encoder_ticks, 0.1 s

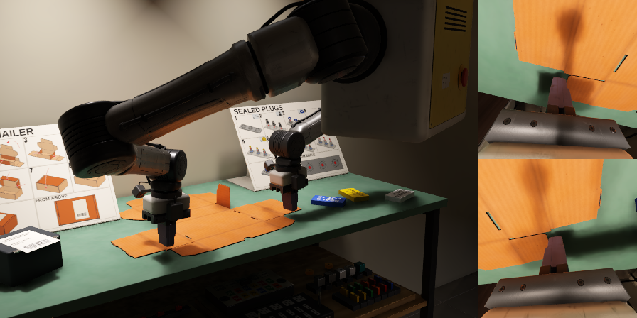R joints 58 50 -97 120 55 -78 93, 355 -219 35, -2 -6 -100, -28 -96 7, 0. L joints 65 34 -98 100 63 -76 55, 466 151 36, 2 6 -100, -28 -96 -6, 0. Torso joints 401. Base. Camera -285 900 442, 57 -79 -21, -81 -58 -2
2704,2618,940,3413,2671,1162,3103,0,2787,2440,935,3181,2761,1188,2672,0,401,0,0,2048

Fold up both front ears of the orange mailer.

2680,2604,930,3403,2644,1168,3119,0,2766,2441,926,3183,2739,1198,2682,0,402,0,0,2048
